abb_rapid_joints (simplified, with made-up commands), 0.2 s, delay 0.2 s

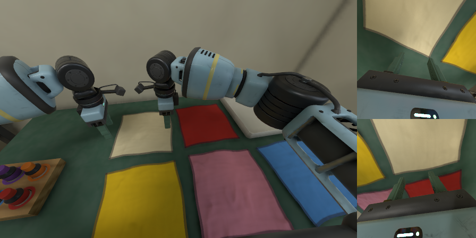R joints 123 6 -86 72 90 -94 -27, 565 9 96, 0 1 -100, 100 4 0, 61. L joints 126 44 -89 100 94 -94 -19, 530 224 99, -1 1 -100, -97 -25 1, 61. Torso joints 338. Base. Head -5 45. Camera 218 -7 440, 70 -6 -71, -9 -100 0
T_ROB_R: MoveAbsJ [123.4,6.4,-86.1,71.7,90.4,-93.8,-26.7], v10, fine, tool0;
T_ROB_R: g_MoveTo 60.8;
T_ROB_L: MoveAbsJ [125.8,43.7,-88.9,99.7,93.9,-94.0,-19.3], v10, fine, tool0;
T_ROB_L: g_MoveTo 60.9;
Set_torso [337.6];
Set_base [0.0,0.0,0.0];
Set_head [-5.1,45.0];

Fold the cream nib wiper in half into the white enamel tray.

T_ROB_R: MoveAbsJ [122.2,-0.9,-88.6,58.9,89.8,-90.8,-31.7], v300, fine, tool0;
T_ROB_L: MoveAbsJ [121.8,35.6,-89.9,87.3,89.9,-90.1,-34.0], v300, fine, tool0;
Set_base [0.0,0.1,0.0];
